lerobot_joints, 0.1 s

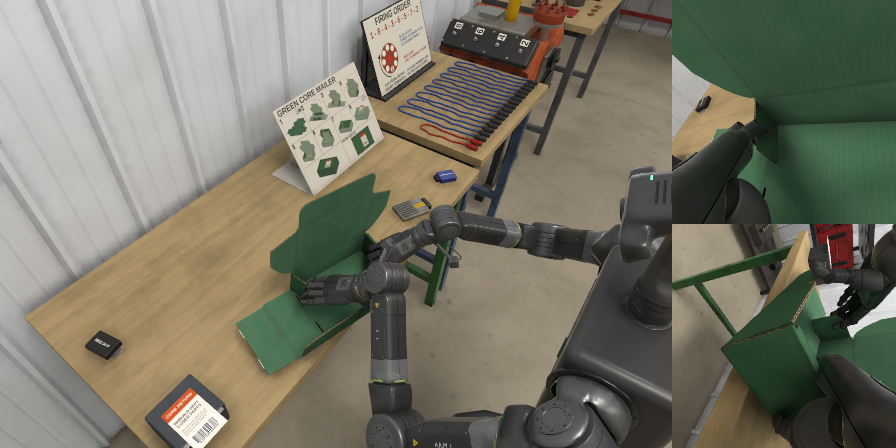R joints 40 33 -40 103 48 -55 -49, 557 -109 829, 61 -6 -79, 17 98 5, 5, tips 15 46 123, 21 65 124, 5 65 124, -13 64 122, -27 65 109. L joints 46 13 -40 102 5 -100 63, 550 82 866, 11 -13 -99, -93 -37 -5, 96, tips 15 36 106, 21 -130 107, 3 -129 109, -13 -131 104, -30 -124 84. Torso joints 248. Base. Camera 151 605 1796, 43 -56 -71, -79 -61 0
{"right_j1.pos": 40.4, "right_j2.pos": 32.7, "right_j3.pos": -40.3, "right_j4.pos": 102.6, "right_j5.pos": 48.2, "right_j6.pos": -54.8, "right_j7.pos": -49.2, "right_grip.pos": 5, "right_thumb_x.pos": 14.9, "right_thumb_y.pos": 45.6, "right_thumb_z.pos": 122.8, "right_index_x.pos": 21.1, "right_index_y.pos": 65.4, "right_index_z.pos": 124.4, "right_middle_x.pos": 4.8, "right_middle_y.pos": 65.5, "right_middle_z.pos": 124.5, "right_ring_x.pos": -12.6, "right_ring_y.pos": 64.5, "right_ring_z.pos": 121.5, "right_little_x.pos": -27.2, "right_little_y.pos": 64.6, "right_little_z.pos": 109.1, "left_j1.pos": 46.4, "left_j2.pos": 12.6, "left_j3.pos": -40.3, "left_j4.pos": 102.3, "left_j5.pos": 5.3, "left_j6.pos": -99.7, "left_j7.pos": 63.1, "left_grip.pos": 100, "left_thumb_x.pos": 15.1, "left_thumb_y.pos": 36.2, "left_thumb_z.pos": 106.0, "left_index_x.pos": 21.3, "left_index_y.pos": -129.9, "left_index_z.pos": 106.8, "left_middle_x.pos": 2.9, "left_middle_y.pos": -128.7, "left_middle_z.pos": 108.9, "left_ring_x.pos": -12.7, "left_ring_y.pos": -130.5, "left_ring_z.pos": 104.4, "left_little_x.pos": -30.4, "left_little_y.pos": -124.2, "left_little_z.pos": 84.4, "t1.pos": 248.5, "forward.pos": 0.0, "left.pos": 0.0, "turn_left.pos": 0.0}

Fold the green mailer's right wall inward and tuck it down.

{"right_j1.pos": 38.3, "right_j2.pos": 32.5, "right_j3.pos": -41.4, "right_j4.pos": 102.2, "right_j5.pos": 44.0, "right_j6.pos": -51.9, "right_j7.pos": -50.0, "right_grip.pos": 4, "right_thumb_x.pos": 15.9, "right_thumb_y.pos": 45.6, "right_thumb_z.pos": 122.7, "right_index_x.pos": 21.1, "right_index_y.pos": 66.4, "right_index_z.pos": 124.4, "right_middle_x.pos": 4.8, "right_middle_y.pos": 66.5, "right_middle_z.pos": 124.5, "right_ring_x.pos": -12.6, "right_ring_y.pos": 65.5, "right_ring_z.pos": 121.5, "right_little_x.pos": -27.2, "right_little_y.pos": 65.6, "right_little_z.pos": 109.1, "left_j1.pos": 46.6, "left_j2.pos": 12.5, "left_j3.pos": -40.2, "left_j4.pos": 102.0, "left_j5.pos": 5.5, "left_j6.pos": -99.6, "left_j7.pos": 62.9, "left_grip.pos": 100, "left_thumb_x.pos": 15.1, "left_thumb_y.pos": 36.0, "left_thumb_z.pos": 106.2, "left_index_x.pos": 21.0, "left_index_y.pos": -130.1, "left_index_z.pos": 107.5, "left_middle_x.pos": 4.9, "left_middle_y.pos": -130.6, "left_middle_z.pos": 107.9, "left_ring_x.pos": -12.6, "left_ring_y.pos": -129.8, "left_ring_z.pos": 105.0, "left_little_x.pos": -30.7, "left_little_y.pos": -124.8, "left_little_z.pos": 83.3, "t1.pos": 247.5, "forward.pos": 0.1, "left.pos": 0.1, "turn_left.pos": 0.0}
